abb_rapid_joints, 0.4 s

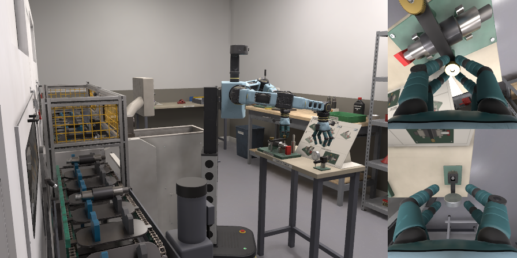R joints 87 37 -97 72 -90 78 -82, 577 -223 119, 3 2 -100, 47 -88 0, 46, tips 19 -31 131, 19 31 131, -19 31 131, -19 -31 131. L joints 104 43 -125 112 -90 63 156, 427 174 85, 0 0 -100, -2 100 0, 8, tips 19 12 131, 19 -12 131, -19 -13 132, -19 13 131. Torso joints 813. Base. Camera -54 -2251 568, -7 98 -18, 100 7 -1
T_ROB_R: MoveAbsJ [86.8,36.8,-97.2,72.2,-89.9,78.2,-82.2], vmax, fine, tool0;
T_ROB_R: g_MoveTo 46.1;
T_ROB_R: Set_thumb [18.6,-31.1,131.3];
T_ROB_R: Set_index [18.6,31.2,131.1];
T_ROB_R: Set_middle [-18.6,31.2,131.0];
T_ROB_R: Set_ring [-18.6,-31.4,130.6];
T_ROB_L: MoveAbsJ [103.9,43.5,-124.6,111.7,-89.9,63.3,156.2], vmax, fine, tool0;
T_ROB_L: g_MoveTo 8.4;
T_ROB_L: Set_thumb [18.6,12.2,131.1];
T_ROB_L: Set_index [18.6,-12.4,131.1];
T_ROB_L: Set_middle [-18.6,-12.8,131.7];
T_ROB_L: Set_ring [-18.6,12.8,130.9];
Set_torso [813.2];
Set_base [0.0,0.0,0.0];

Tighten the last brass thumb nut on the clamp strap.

T_ROB_R: Set_thumb [18.5,-31.2,131.8];
T_ROB_R: Set_index [18.6,31.3,131.1];
T_ROB_R: Set_middle [-18.6,31.3,131.0];
T_ROB_R: Set_ring [-18.6,-31.7,130.6];
T_ROB_L: MoveAbsJ [103.5,43.6,-124.2,111.6,-90.0,63.6,171.0], vmax, fine, tool0;
T_ROB_L: g_MoveTo 0.2;
T_ROB_L: Set_thumb [18.6,7.0,129.4];
T_ROB_L: Set_index [18.6,-6.3,129.3];
T_ROB_L: Set_middle [-18.6,-5.3,129.3];
T_ROB_L: Set_ring [-18.6,6.5,129.1];
Set_base [0.0,0.1,0.0];
